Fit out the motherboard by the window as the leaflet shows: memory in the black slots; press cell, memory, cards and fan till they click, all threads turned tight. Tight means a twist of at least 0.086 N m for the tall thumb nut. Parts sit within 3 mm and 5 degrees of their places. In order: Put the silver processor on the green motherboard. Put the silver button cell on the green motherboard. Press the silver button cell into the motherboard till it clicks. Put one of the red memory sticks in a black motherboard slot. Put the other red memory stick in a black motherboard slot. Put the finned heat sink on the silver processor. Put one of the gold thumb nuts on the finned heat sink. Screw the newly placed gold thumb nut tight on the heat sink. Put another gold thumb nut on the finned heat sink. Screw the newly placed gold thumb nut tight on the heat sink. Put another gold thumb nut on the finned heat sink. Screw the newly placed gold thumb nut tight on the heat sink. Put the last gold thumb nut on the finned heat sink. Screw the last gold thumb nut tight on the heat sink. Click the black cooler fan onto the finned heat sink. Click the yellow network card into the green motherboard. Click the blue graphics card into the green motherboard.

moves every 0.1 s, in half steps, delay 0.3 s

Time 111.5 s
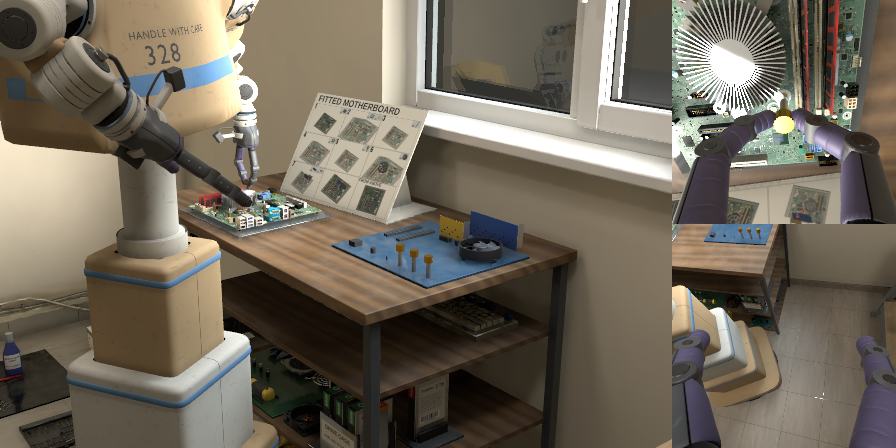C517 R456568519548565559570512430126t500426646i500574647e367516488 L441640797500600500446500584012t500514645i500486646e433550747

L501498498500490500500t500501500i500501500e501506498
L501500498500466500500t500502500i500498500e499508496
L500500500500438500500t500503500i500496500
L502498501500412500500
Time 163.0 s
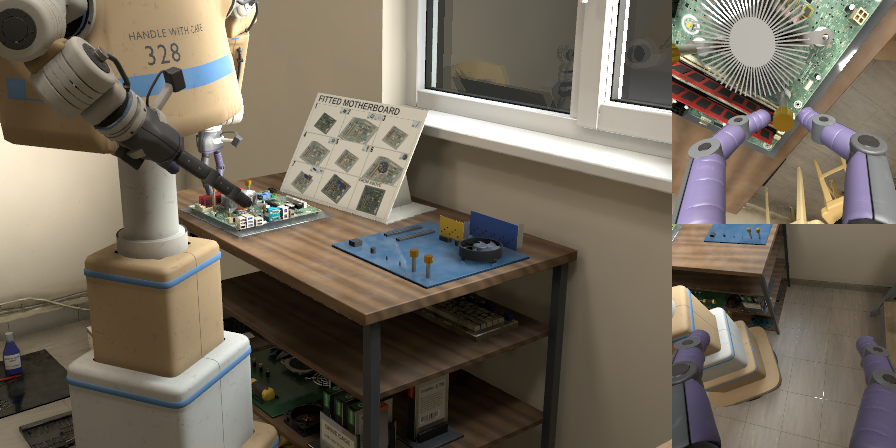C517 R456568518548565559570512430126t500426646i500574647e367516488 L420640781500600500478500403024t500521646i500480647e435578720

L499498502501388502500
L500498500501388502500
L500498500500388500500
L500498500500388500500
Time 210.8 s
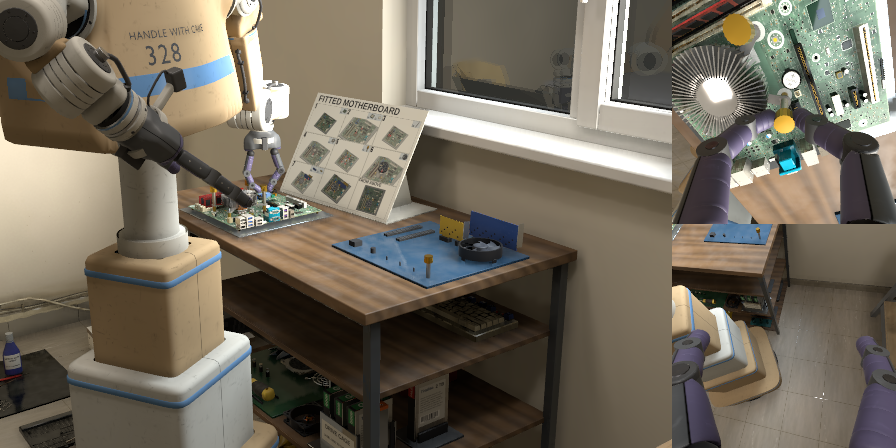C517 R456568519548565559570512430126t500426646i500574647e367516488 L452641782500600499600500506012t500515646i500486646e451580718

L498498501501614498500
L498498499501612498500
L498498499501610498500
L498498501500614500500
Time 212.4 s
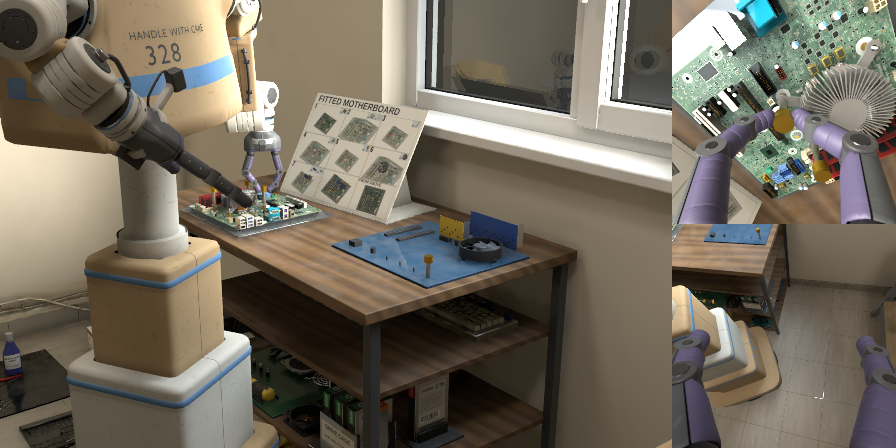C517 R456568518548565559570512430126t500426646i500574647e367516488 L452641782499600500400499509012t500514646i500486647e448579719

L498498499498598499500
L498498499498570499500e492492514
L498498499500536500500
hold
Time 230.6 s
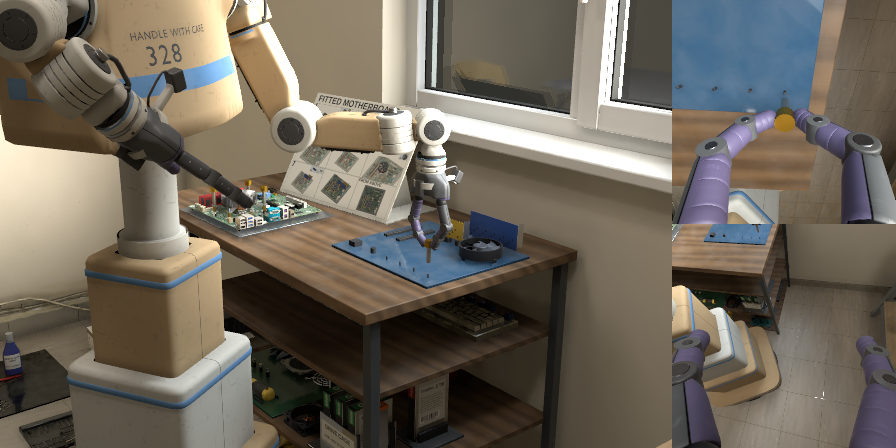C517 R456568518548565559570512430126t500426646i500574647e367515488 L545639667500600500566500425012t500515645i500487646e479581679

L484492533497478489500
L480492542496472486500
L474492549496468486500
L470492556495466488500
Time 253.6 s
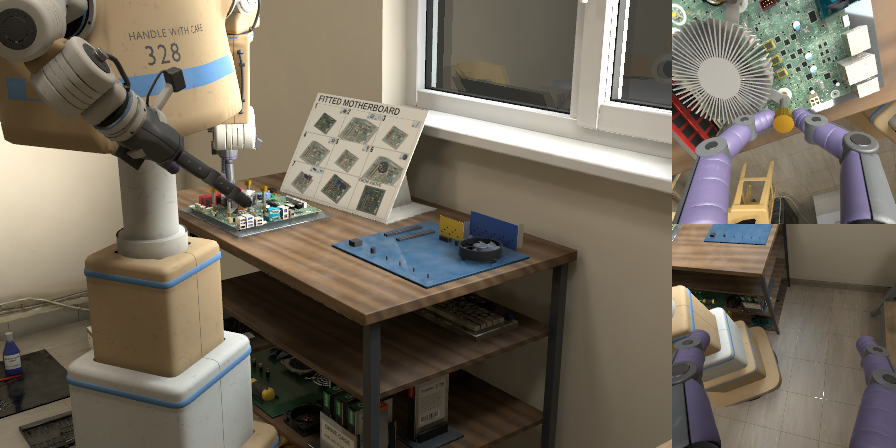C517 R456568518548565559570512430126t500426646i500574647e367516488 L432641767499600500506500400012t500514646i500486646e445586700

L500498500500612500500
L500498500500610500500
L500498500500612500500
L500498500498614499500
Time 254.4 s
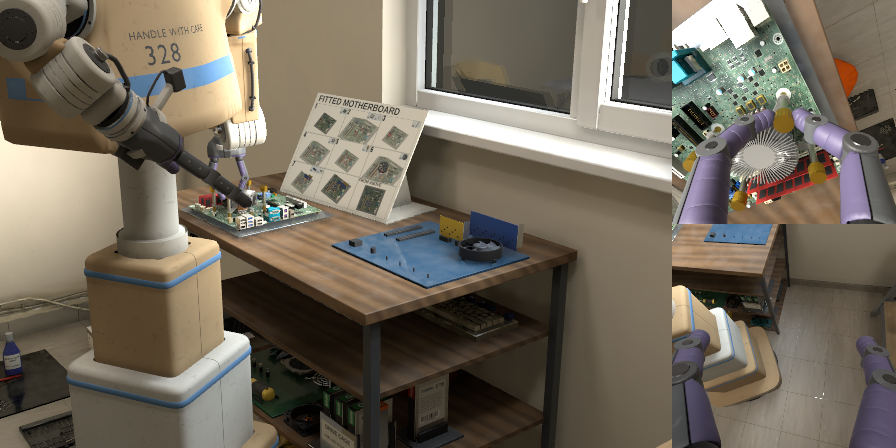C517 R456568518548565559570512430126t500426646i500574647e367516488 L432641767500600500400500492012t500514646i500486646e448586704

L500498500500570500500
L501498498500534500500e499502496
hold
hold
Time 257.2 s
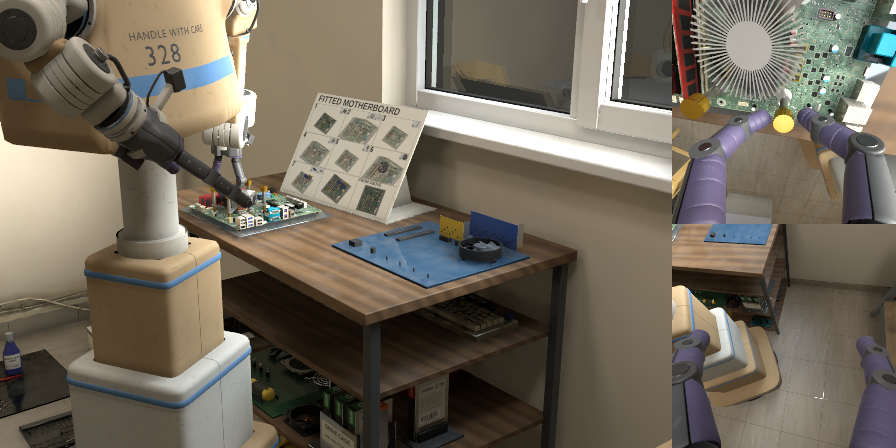C517 R456568518548565559570512430126t500426646i500574647e367516488 L432641766500600500588500452023t500520647i500480647e439585704

L499498502500388500500
L498500499498388499500e496496507
L498498499498390499500e500498500
L500498500500390500500e500500500
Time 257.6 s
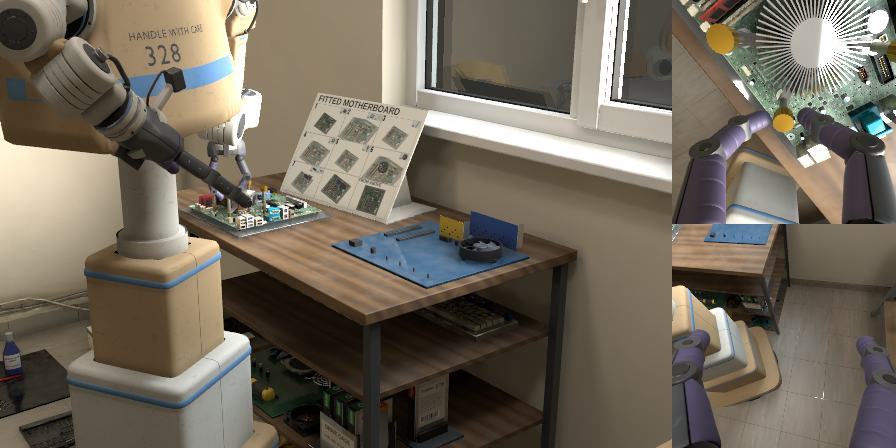C517 R456568518548565559570512430126t500426646i500574647e367516488 L432641766500600501595500532023t500520647i500480647e437584708

L500498500500390500500e500500500
L500500500500398500500e501502498
L500500500500412500500
L499500502500444500500e499500502
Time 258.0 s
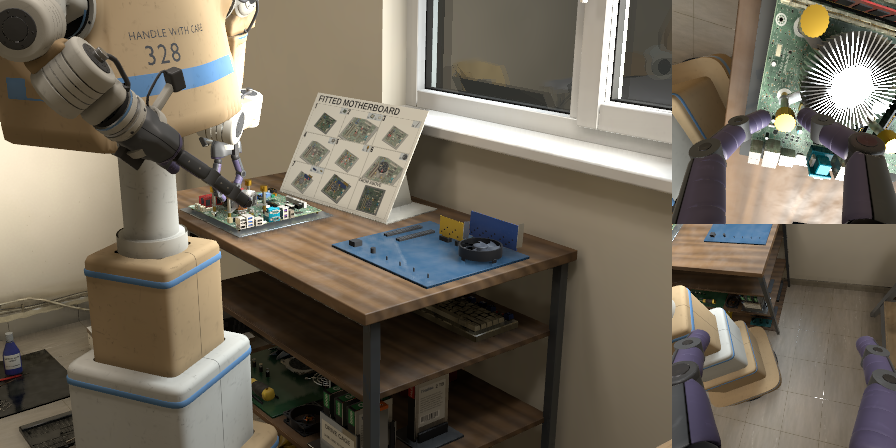C517 R456568518548565559570512430126t500426646i500574647e367516488 L432640766500600500543500590023t500520647i500480647e437583708

L499498502
hold
hold
Lt500494500i500506500
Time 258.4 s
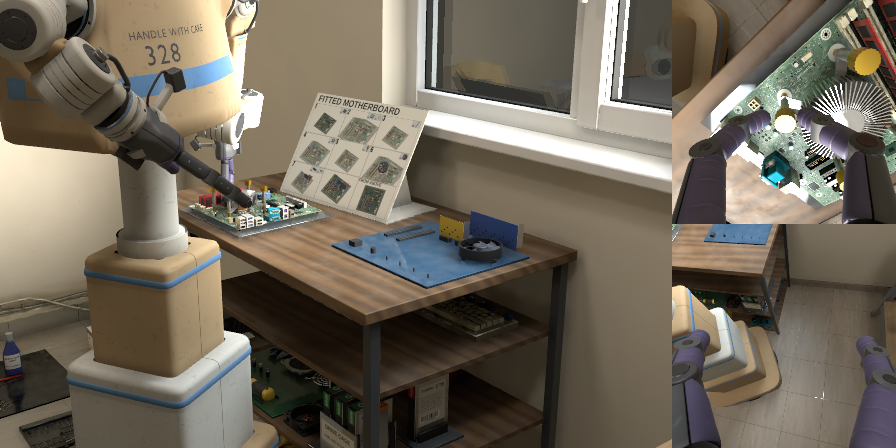C517 R456568518548565559570512430126t500426646i500574647e367516488 L432641766500600501502500600023t500520647i500480647e437583708

hold
Lt500494500i500506500
Lt500499499i500506500
Lt500493497i500507497
Lt500484493i500520490
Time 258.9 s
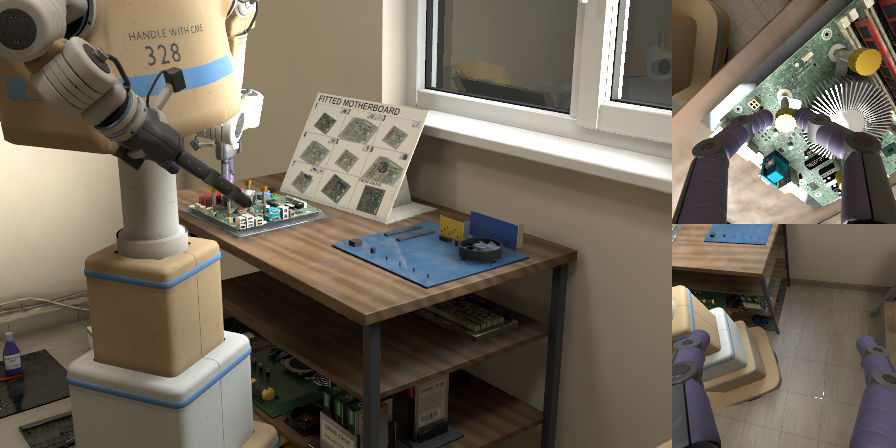C517 R456568518548565559570512430126t500426646i500574647e367516488 L432641766500600501502499600015t500517647i500485647e437583708

Lt500476489i500530483
Lt500474487i500532481
L500498500498504499500i500532481
L500498500498528499500
L500498500500558500500
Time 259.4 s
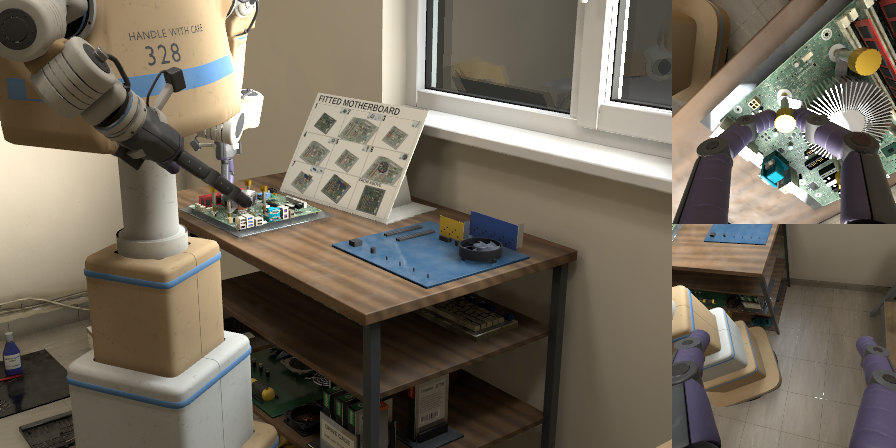C517 R456568518548565559570512430126t500426646i500574647e367516488 L432641766500600500502500600011t500515646i500487646e437583708

L500498500500588500500
L500498500500606500500
L500498500500612500500
L500498500500614500500
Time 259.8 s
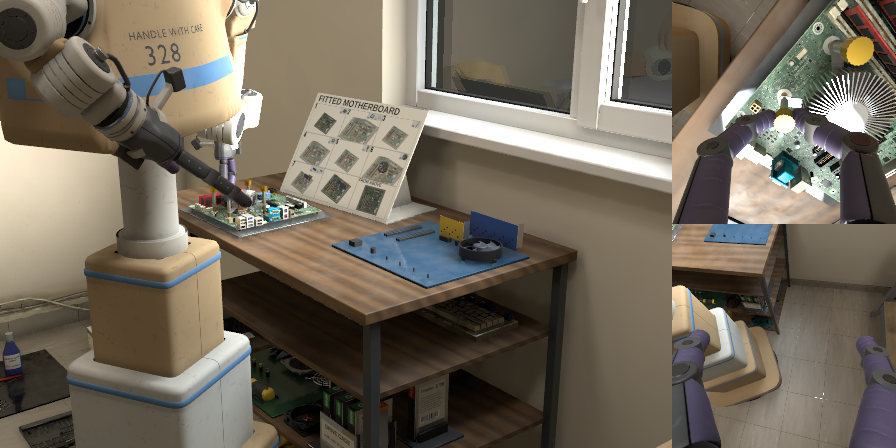C517 R456568518548565559570512430126t500426646i500574647e367516488 L432641766500600500530500595011t500514646i500487646e438584706

L500498500501612498500
L500498500501612498500
L500498500502614501500
L500498500502612501500
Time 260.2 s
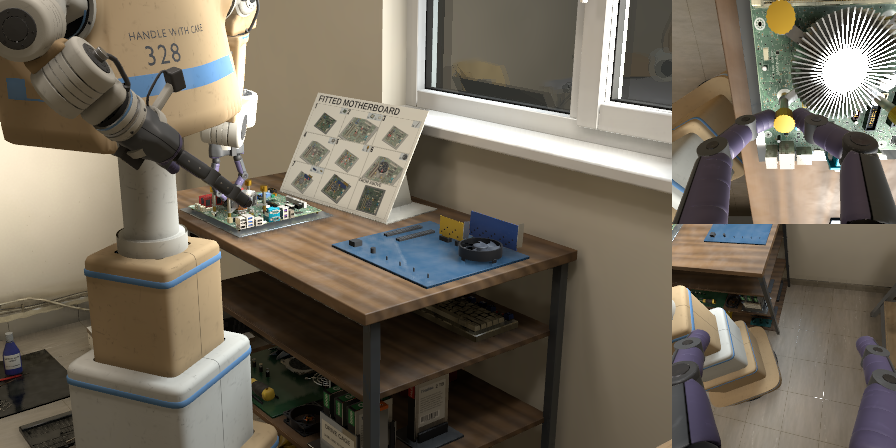C517 R456568518548565559570512430126t500426646i500574647e367516488 L432641767500600499590501544011t500514646i500487646e440585703

L500498500500614500500
L500498500500614500500
L500498500500614500500
L500498500500612500500
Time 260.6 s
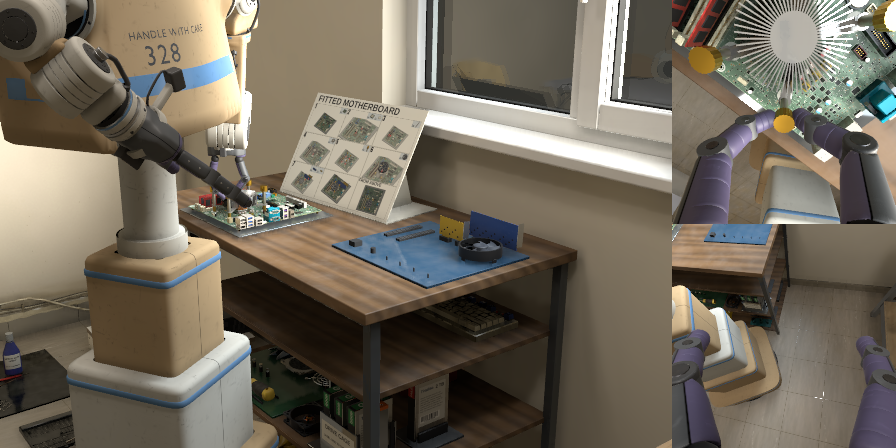C517 R456568518548565559570512430126t500426646i500574647e367516488 L432641767500600500594500465011t500514646i500487646e442586701

L500498500498612499500
L500498500498614499500
L500498500500612500500
L500498500501612498500
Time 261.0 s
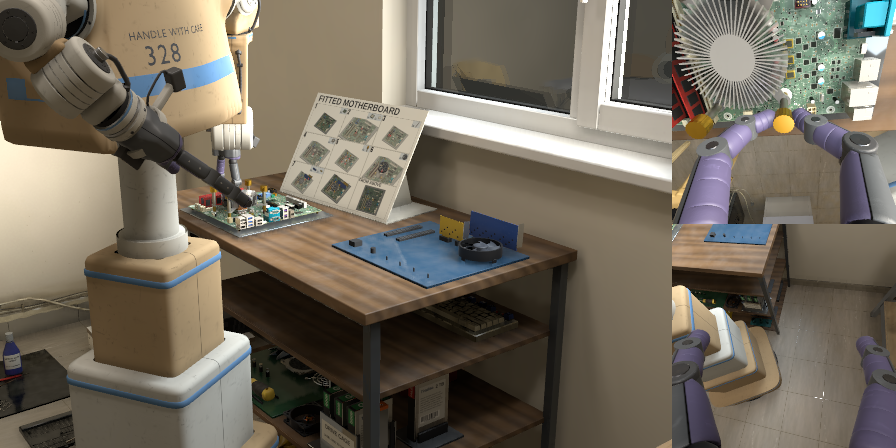C517 R456568518548565559570512430126t500426646i500574647e367516488 L432641767499600500538500407011t500514646i500486646e444586700

L500498500500612500500
L500498500500612500500
L500498500498610499500
L500498500498612499500
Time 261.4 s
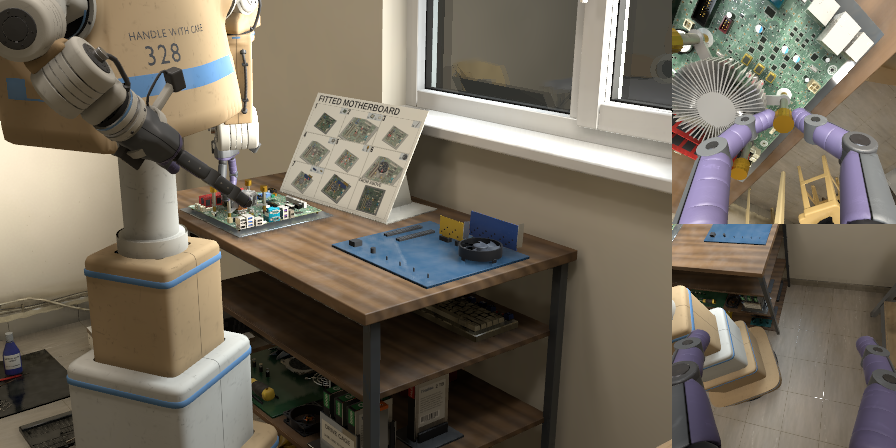C517 R456568518548565559570512430126t500426646i500574647e367516488 L432641767500600500458500409011t500514646i500486646e447586701

L500498500500612500500
L501498498500610500500e503500503
L500498500500612500500
L500498500500610500500e500500500
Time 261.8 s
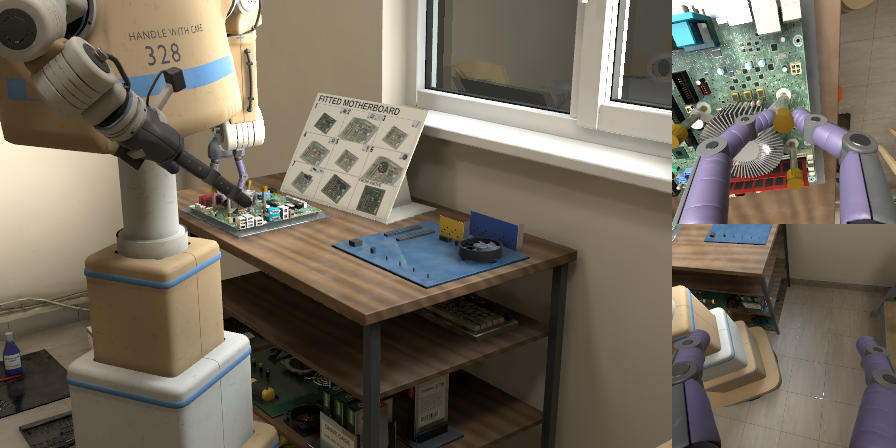C517 R456568518548565559570512430126t500426646i500574647e367516488 L432641767500600500405500469011t500514646i500486646e448586703

L501498498500602500500
L500498500500590500500e499500498
L501498502500556500500
hold
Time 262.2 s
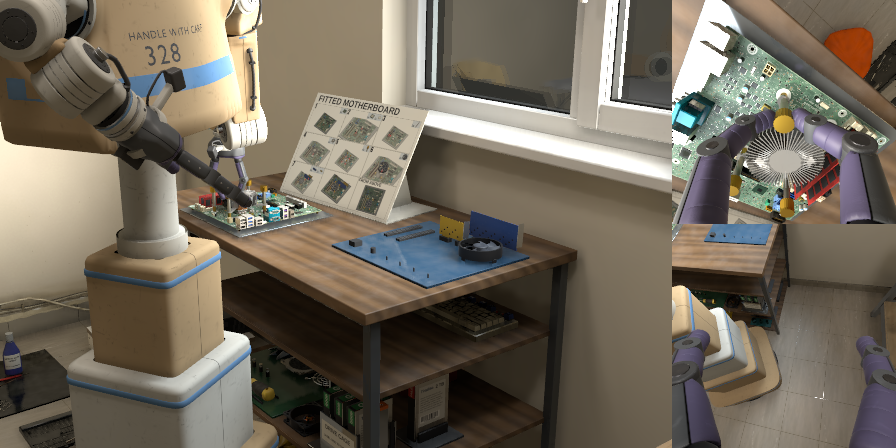C517 R456568518548565559570512430126t500426646i500574647e367516488 L432641766500600500411500546011t500514646i500487646e448586704

hold
hold
Lt500488495i500517492
Lt500500501i500501500
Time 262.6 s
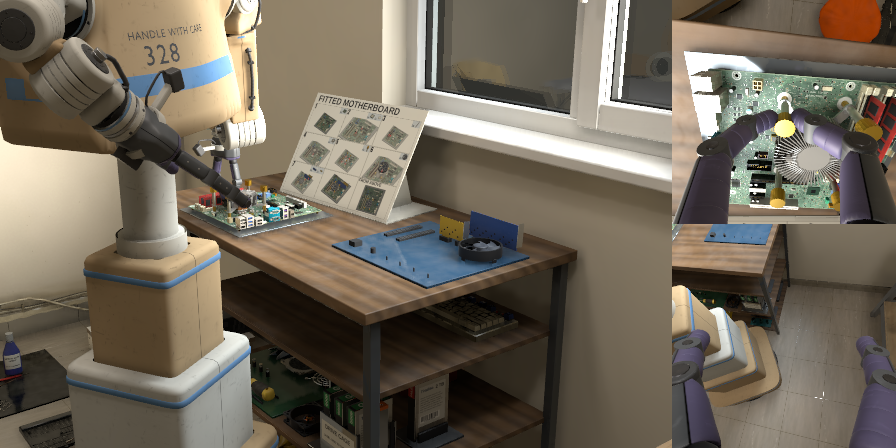C517 R456568518548565559570512430126t500426646i500574647e367516488 L431641766500600499431501572010t500514646i500487646e448586703

Lt500502500i500498500
L505498505t500504500i500496500
Lt500505499i500494500
Lt500505499i500494500
Lt500503499
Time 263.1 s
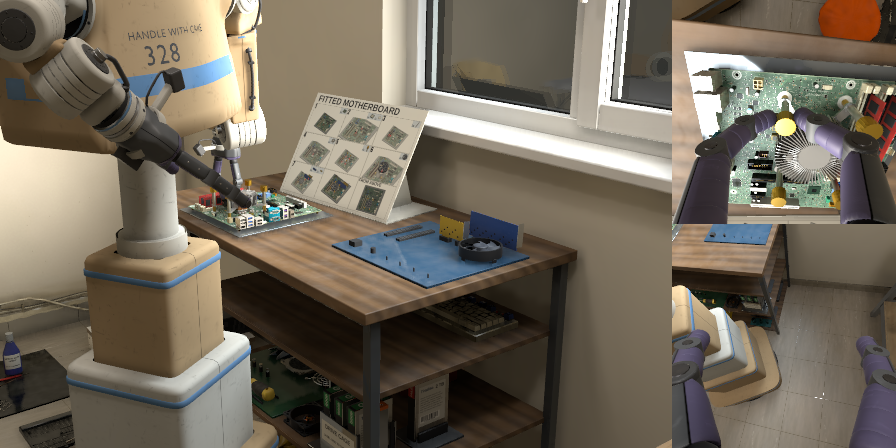C517 R456568518548565559570512430126t500426646i500574647e367516488 L432641766500600500431500573016t500518647i500485646e448586703

Lt500501500
L499498502500486500500
L499498502500460500500
L500496500500434500500
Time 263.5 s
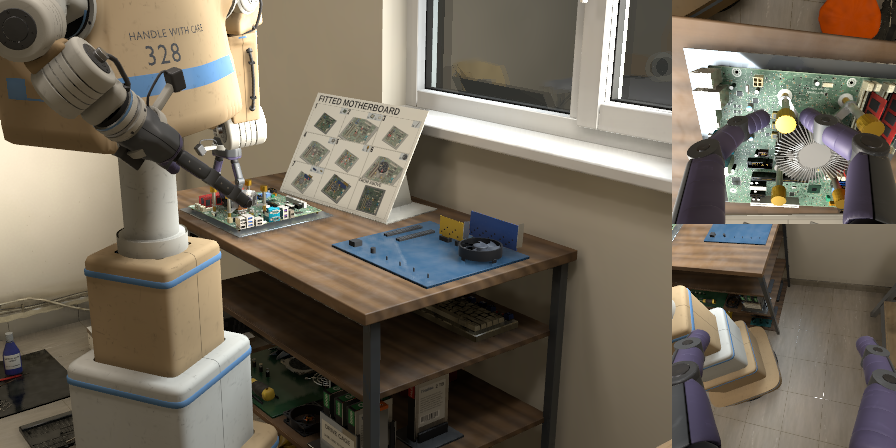C517 R456568518548565559570512430126t500426646i500574647e367516488 L432641766500600500431500572026t500522646i500479646e448586703

L500496500500414500500
L500496500500404500500
L499494502500402500500
L499494502500402500500
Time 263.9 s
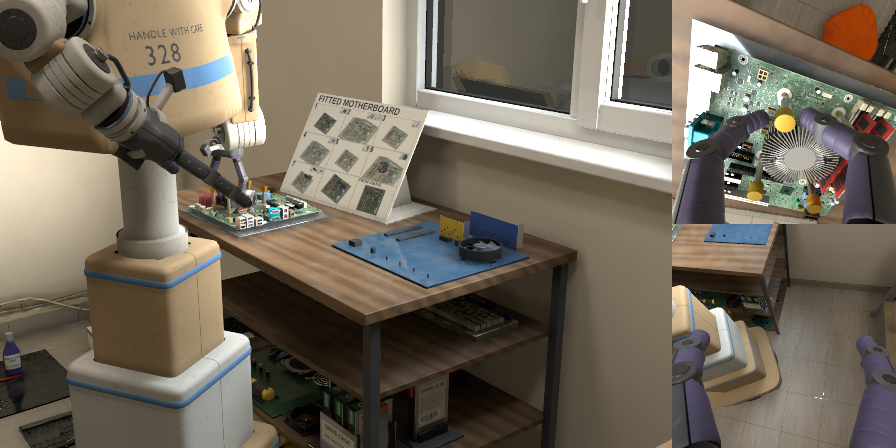C517 R456568518548565559570512430126t500426646i500574647e367516488 L432640766500600500407500536026t500522646i500479646e448586702

L499496502500400500500
L499496502500406500500
L499494502500414500500
L499492502500434500500
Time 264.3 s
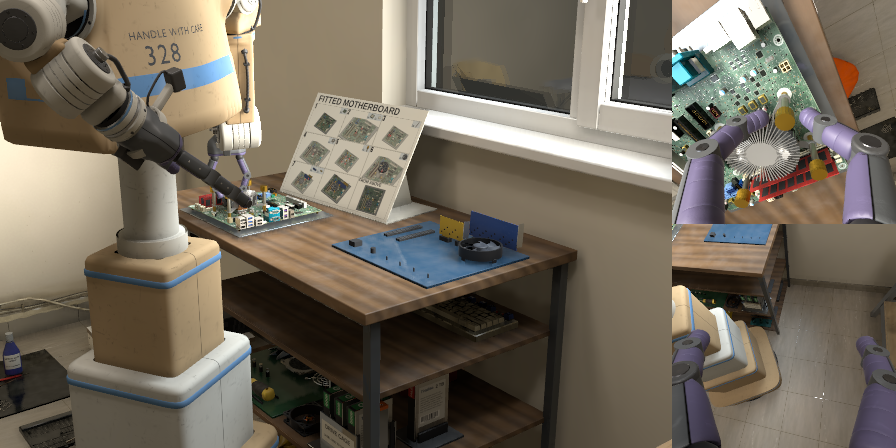C517 R456568518548565559570512430126t500426646i500574647e367516488 L432639766500600500406500465026t500522646i500479646e446586701

L499490502498464499500
L498486499498482499500
L500484500500488500500
L500484500500488500500
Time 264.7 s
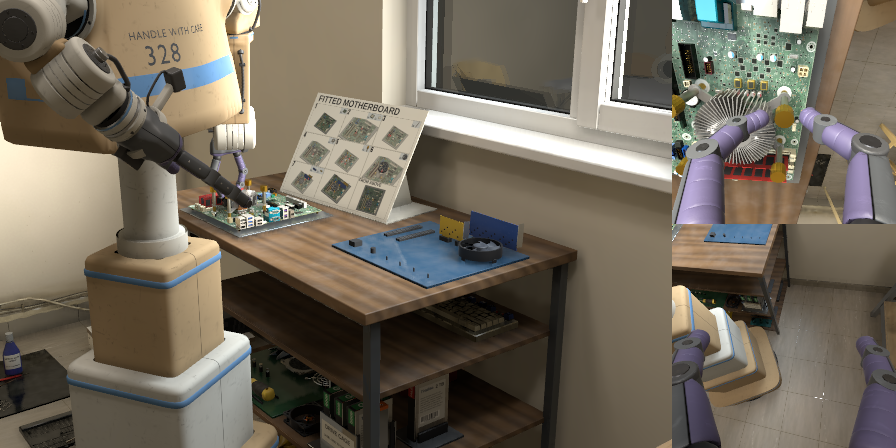C517 R456568518548565559570512430126t500426646i500574647e367516488 L432638766500600500433500426026t500522646i500479646e444586701

L498486501500488500500
L498488501500490500500
hold
hold
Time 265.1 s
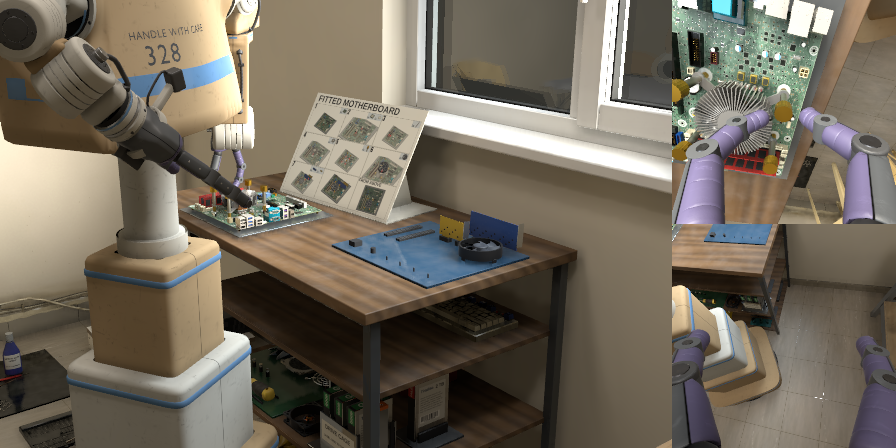C517 R456568518548565559570512430126t500426646i500574647e367516488 L432635766500600500440500420026t500522646i500479646e444586701

hold
L513498497502496501500t500512500i500487500
L531496492504492501500t500524500i500476500
L552496484506486500500t500533500i500466500
L567496477508482500500t500528500i500471500
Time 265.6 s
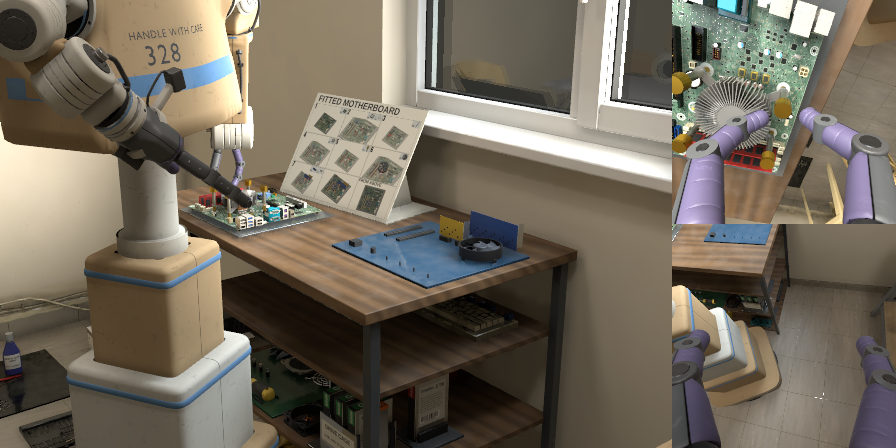C517 R456568518548565559570512430126t500426646i500574647e367516488 L432634766500600500442500419027t500522646i500479646e444586700

L583498471511480499500
L597500465511476497500
L602500462508474492500
L602502462507474491500
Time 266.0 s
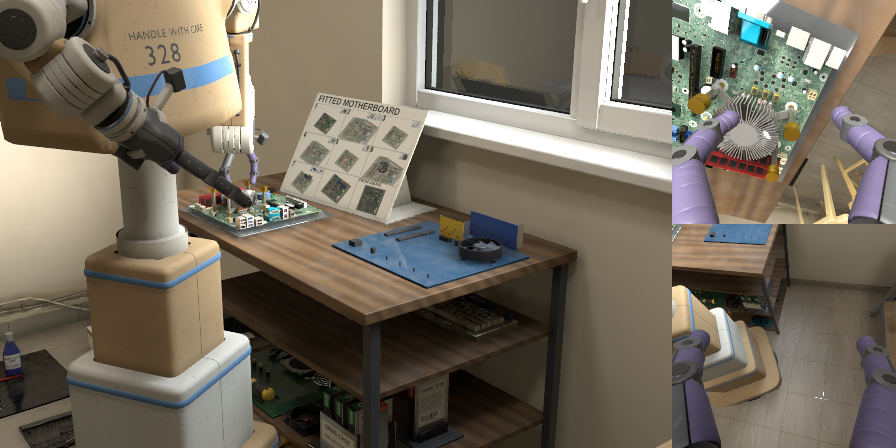C517 R456568518548565559570512430126t500426646i500574647e367516488 L444633762498600506451504413098t500558647i500444647e444588692

L600502462505474489500i500499500
L598504461503474488500
L599504459502474486500
L601504458502474486500
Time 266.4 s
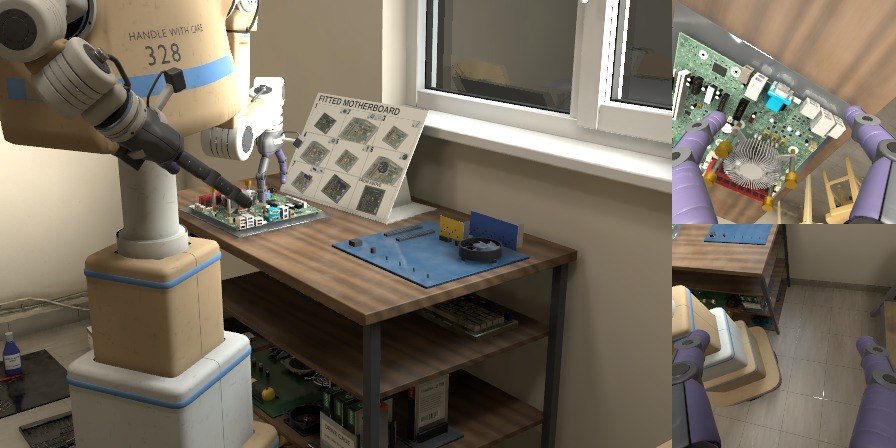C517 R456568518548565559570512430126t500426646i500574647e367516488 L463634755500599512466511407105t500562647i500440647e442588686

L601504458501472484500
L599504459499472483500
L599504457499472483500
L595504458498472485500
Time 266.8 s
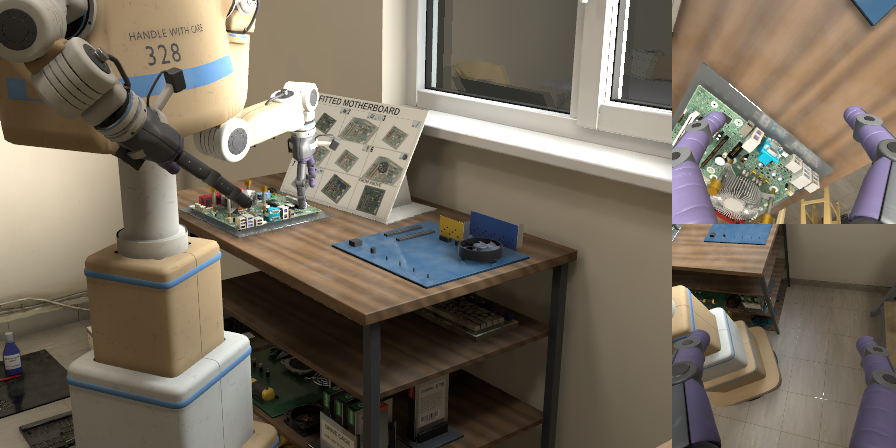C517 R456568518548565559570512430126t500426646i500574647e367516488 L486635745506599515488516402106t500562646i500439647e440588686

L596504454497472482500
L595504456497472482500
L596504454497472482500
L599504453497474482500
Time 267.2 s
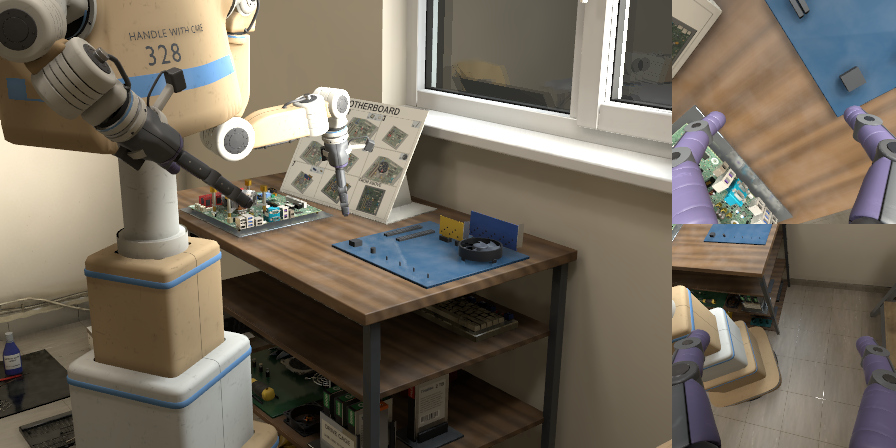C517 R456568518548565559570512430126t500426646i500574647e367515488 L507636735513598516511515402106t500562646i500439647e445588691

L595506452496476484500
L593506451496476484500
L593504451496476484500
L596504448498478485500
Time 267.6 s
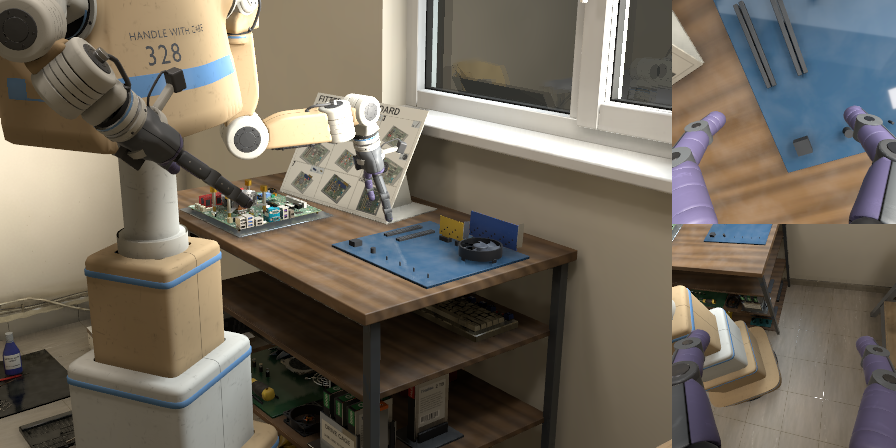C517 R456568518548565559570512430126t500426646i500574647e367515488 L528638725521596518532511406106t500562646i500439647e455587693

L594506448500480485500e569484476
L592508445500484485500
L591508445500486485500
L584508445502488486500
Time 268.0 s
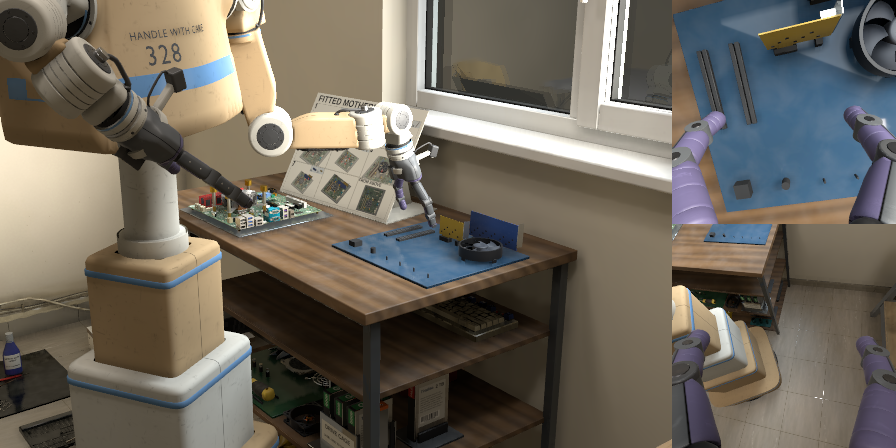C517 R456568518548565559570512430126t500426646i500574647e367515488 L546639715527594520546505411106t500562646i500439647e466586691

L577510447504490487500
L563512455505494489500
L540518470505496491500
L519522483
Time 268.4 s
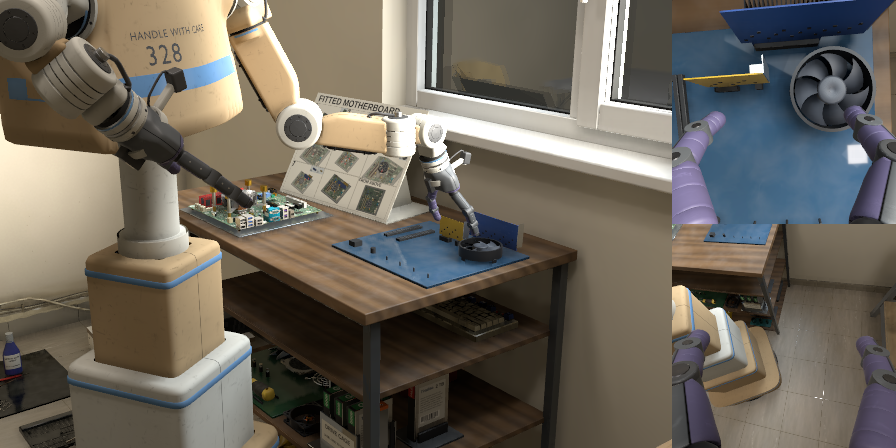C517 R456568518548565559570512430126t500426646i500574647e367515488 L567642702534591525557501418106t500562646i500439647e485578680

L505514495
hold
hold
hold
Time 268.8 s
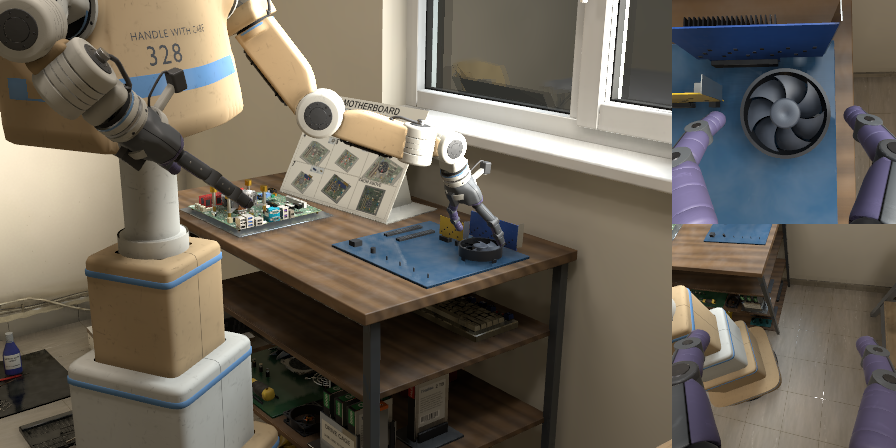C517 R456568518548565559570512430126t500426646i500574647e366515488 L575646696537588528560501420106t500562646i500439647e491574677

hold
hold
L497498503
L495498503
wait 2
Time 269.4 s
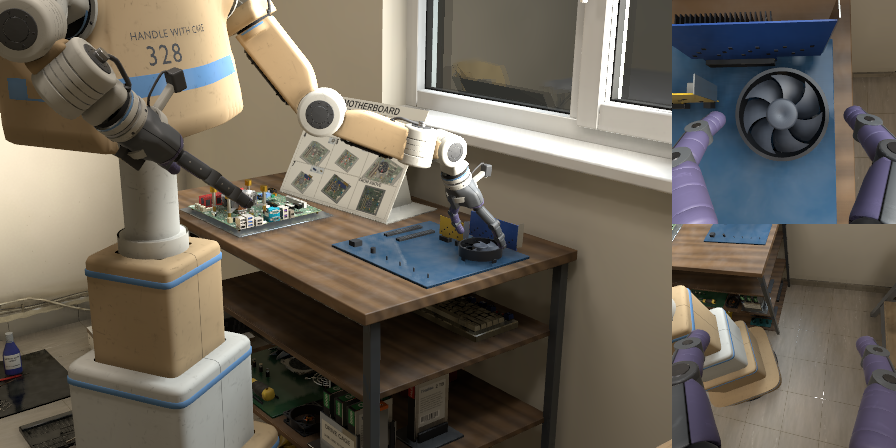C517 R456568518548565559570512430126t500426646i500574647e366515488 L575646696538588528559500420106t500562646i500439647e491574677

hold
L499508504
L500520506
L500524506
L500520506
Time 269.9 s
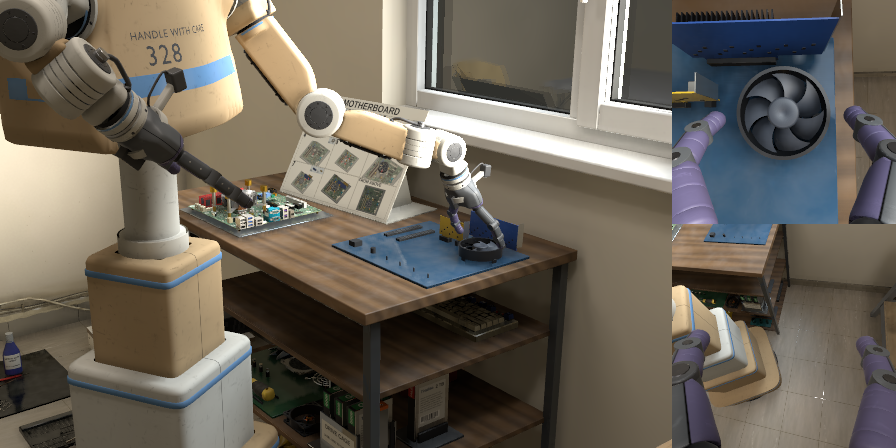C517 R456568518548565559570512430126t500426646i500574647e366515488 L575646696538588528559500419106t500562646i500439647e491574677

L501518504
L501514504
L499508504
hold
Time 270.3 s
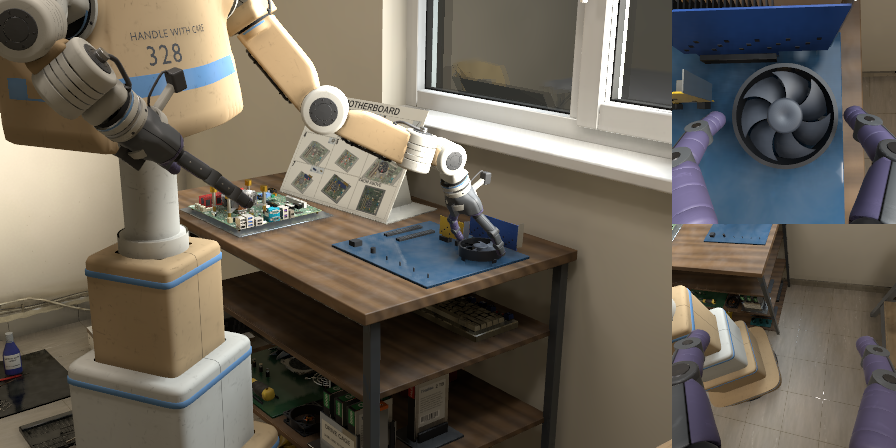C517 R456568518548565559570512430126t500426646i500574647e366515488 L576651697537588528559501420106t500562646i500439647e494572677

hold
hold
Lt500495500i500505500
hold
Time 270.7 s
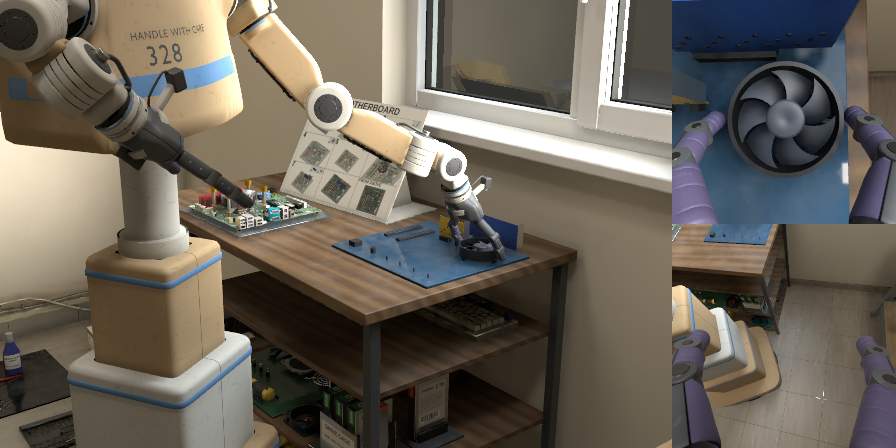C517 R456568518548565559570512430126t500426646i500574647e366515488 L576653697538588528559500420106t500562646i500439647e495571678

hold
Lt500498500i500505500
Li500505500
Lt500498500i500505500
Lt500497500i500505500
Lt500496500i500501500
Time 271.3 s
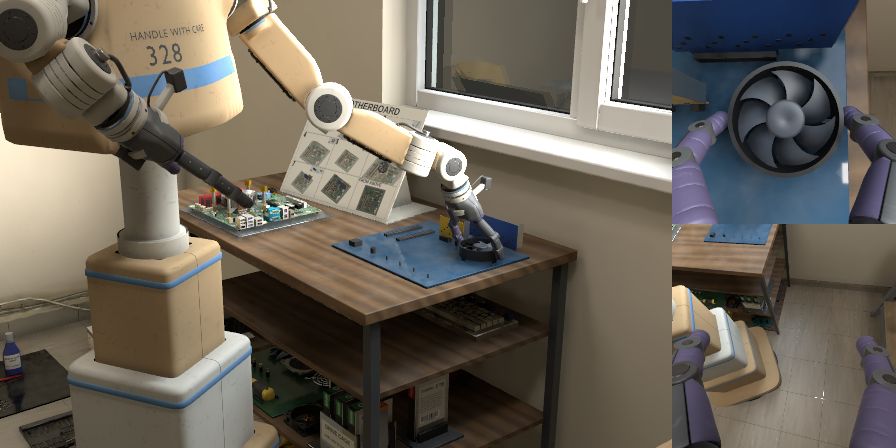C517 R456568518548565559570512430126t500426646i500574647e366515488 L576653697538588528559500420094t500557646i500445647e494571678

Lt500491500i500515500
Lt500480500i500532497
Lt500471497i500546491
Lt500471498i500544492
L499496502t500468496i500546490
L499490502
L498482501
